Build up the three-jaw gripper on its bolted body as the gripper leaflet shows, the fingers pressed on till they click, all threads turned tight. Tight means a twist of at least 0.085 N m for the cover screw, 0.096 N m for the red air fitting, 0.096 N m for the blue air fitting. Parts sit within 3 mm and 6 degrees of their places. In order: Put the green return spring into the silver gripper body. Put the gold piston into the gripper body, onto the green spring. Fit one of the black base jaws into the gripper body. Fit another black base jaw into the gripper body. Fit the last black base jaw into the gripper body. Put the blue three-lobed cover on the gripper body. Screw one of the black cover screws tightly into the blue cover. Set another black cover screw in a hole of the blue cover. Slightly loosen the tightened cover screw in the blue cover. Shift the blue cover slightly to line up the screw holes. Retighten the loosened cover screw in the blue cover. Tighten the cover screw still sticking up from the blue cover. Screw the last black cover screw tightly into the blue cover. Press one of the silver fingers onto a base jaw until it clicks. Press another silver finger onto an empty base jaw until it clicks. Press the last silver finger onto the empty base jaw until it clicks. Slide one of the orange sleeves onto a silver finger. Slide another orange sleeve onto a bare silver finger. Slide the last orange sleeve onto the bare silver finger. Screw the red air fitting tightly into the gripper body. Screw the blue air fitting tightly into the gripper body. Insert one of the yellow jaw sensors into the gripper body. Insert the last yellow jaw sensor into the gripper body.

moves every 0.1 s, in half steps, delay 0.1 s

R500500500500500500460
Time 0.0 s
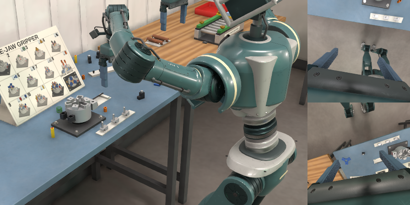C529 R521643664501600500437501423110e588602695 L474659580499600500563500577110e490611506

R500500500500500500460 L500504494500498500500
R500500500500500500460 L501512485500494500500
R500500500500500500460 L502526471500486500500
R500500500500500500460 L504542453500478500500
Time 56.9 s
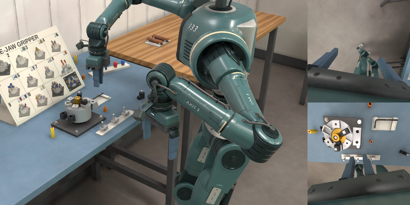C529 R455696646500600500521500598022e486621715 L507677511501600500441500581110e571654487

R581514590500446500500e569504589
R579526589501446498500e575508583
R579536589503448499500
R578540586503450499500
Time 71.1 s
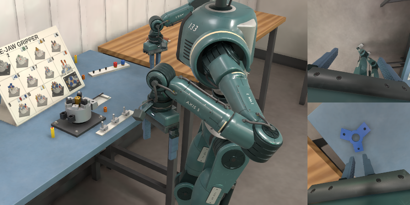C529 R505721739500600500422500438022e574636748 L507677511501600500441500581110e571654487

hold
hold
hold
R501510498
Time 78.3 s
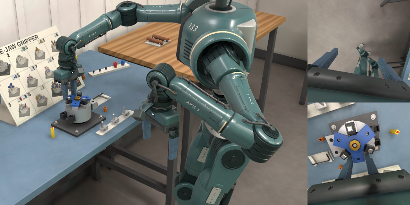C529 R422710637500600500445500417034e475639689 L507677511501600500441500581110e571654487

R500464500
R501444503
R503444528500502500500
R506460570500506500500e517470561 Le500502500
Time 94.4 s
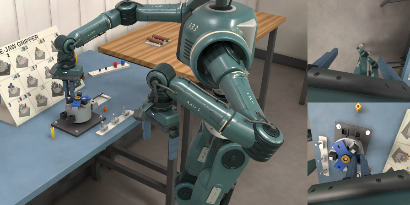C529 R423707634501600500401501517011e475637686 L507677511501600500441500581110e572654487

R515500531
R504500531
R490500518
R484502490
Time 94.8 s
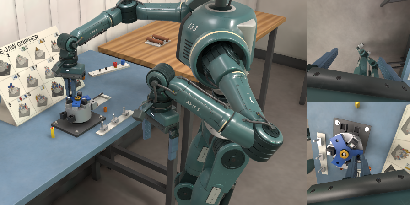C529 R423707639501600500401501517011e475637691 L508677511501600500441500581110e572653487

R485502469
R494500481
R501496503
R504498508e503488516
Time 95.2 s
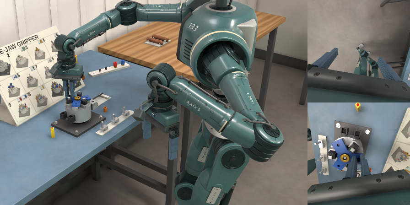C529 R423707636502600500401502517010e475637687 L507677510501600500441500581110e572654487

hold
hold
R500500500
R500500500500500500489
R500500500500502500500
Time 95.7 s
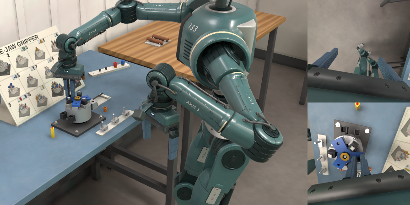C529 R423707637501600500401501517010e475635689 L507677511501600500441500581110e572654487

R500500500500510500500
R500500500500546500500
R500500500500584500500
R500500500502602501500
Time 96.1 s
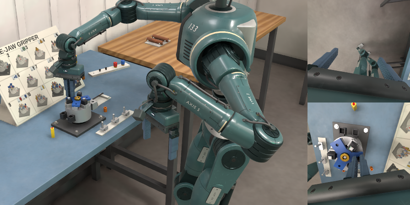C529 R423707637501600500405501532008e475635689 L507677511501600500441500581110e572654487

R502500501503602499500
R500500500500478500500
hold
hold
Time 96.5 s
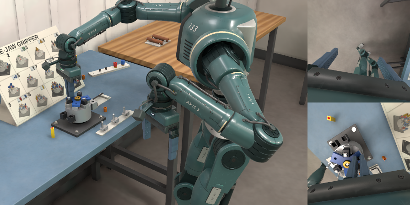C529 R423707637501600501426500567007e475635689 L507677511501600500441500581110e572654487

hold
hold
R500500500500516500500
R500500500500532500500
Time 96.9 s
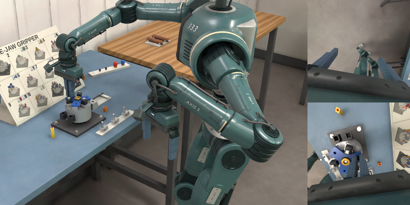C529 R423707637501600500418500558007e475635689 L507677511501600500441500581110e572654487

R500500500500524500500
R500500500500510500500
hold
hold
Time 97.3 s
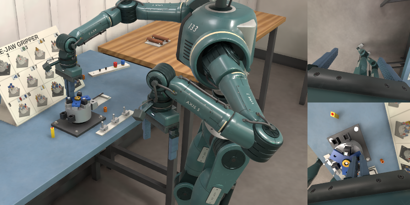C529 R423707637501600500427500568007e475635689 L507677511501600500441500581110e572654487

R500500500498502499510
R500500500500500500507
R500500500500500500500
hold
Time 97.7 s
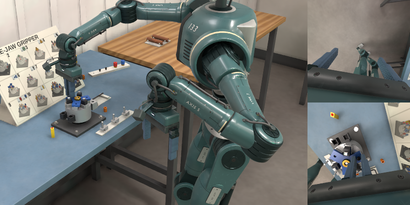C529 R423707637501600500427500569017e475635689 L507677511501600500441500581110e572654487

R500498500
R500490500
R501480503
R502470518
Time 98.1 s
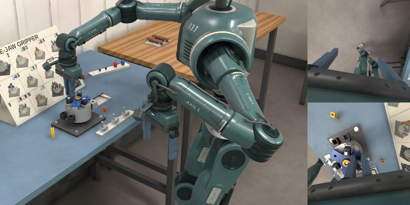C529 R423706637501600500427501569014e475634690 L507677511501600500441500581110e572654487

R505466540
R511476573500498500500
R515490598500496500500
R516498613500496500500
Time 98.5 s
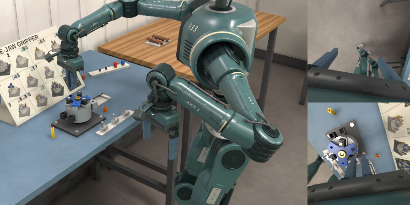C529 R424700645500600500427500568014e477631698 L507677510501600500441500581110e572654487

R518500618
R518500618501496498500
R518500620e549494572
R518502620500496500500e551490566
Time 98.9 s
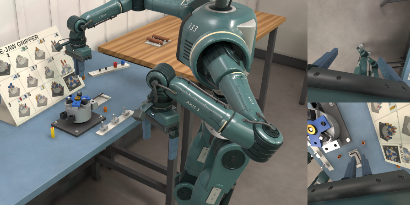C529 R428700671500600500425500566014e486631717 L507677511501600500441500581110e572654487

R518502618e551496560
R518500618500496500500
R518502618
R518506620500496500500
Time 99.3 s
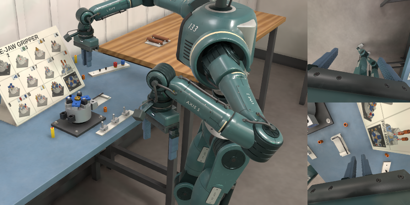C529 R432700697500600499423501564014e498630730 L507677511501600500441500581110e572654487

R516512618
R517522616502498501500
R518530614502496501500
R517538610
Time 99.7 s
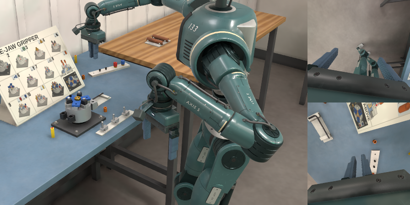C529 R436703723500600499422500562014e508632738 L507677511501600500441500581110e572654487

R515542598500498500500
R510544580500498500500
R508542562
R505536535502498501500
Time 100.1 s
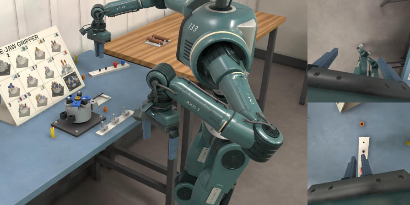C529 R439712744500600499420501561014e511636740 L507677511501600500441500581110e572654487

R502526513
R499512502
hold
hold
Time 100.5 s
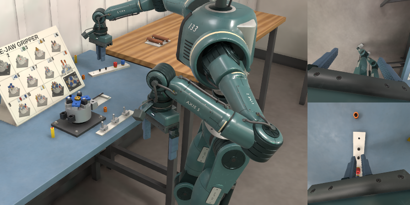C529 R439717749500600500420500560014e510639739 L507677511501600500441500581110e572654487

R499512497500500500505
R497526497
R494544494
R492558493e475520481
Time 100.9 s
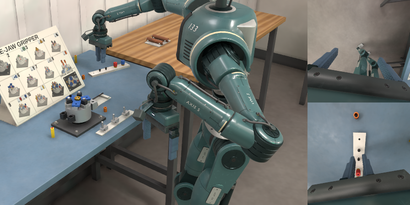C529 R439720748500600500420500560019e509640739 L507677511501600500441500581110e572654487

R494550494
R496532499
R500514500
hold
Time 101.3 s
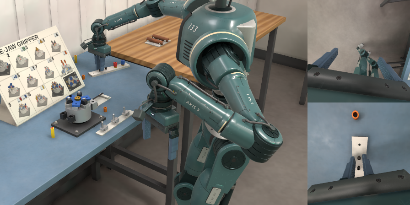C529 R438731747500600500420500560019e505644735 L507677511501600500441500581110e571654487

R500500500
hold
R500500500500500500488
hold
hold
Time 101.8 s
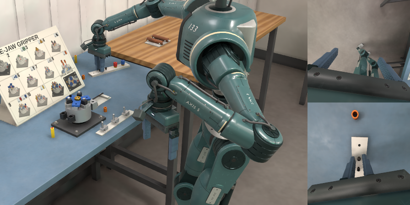C529 R438731747500600500420500560015e505644735 L507677511501600500441500581110e571654487

hold
hold
hold
R500490500
R500474500
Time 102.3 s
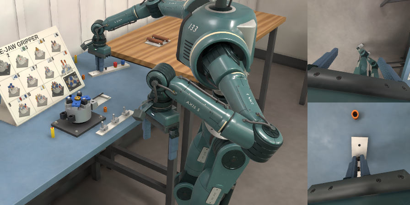C529 R438731747500600500420500560009e505644735 L507677511501600500441500581110e571654487

R500450500
R500430494500498500500
R502418465500486500500
R500416432500472500500
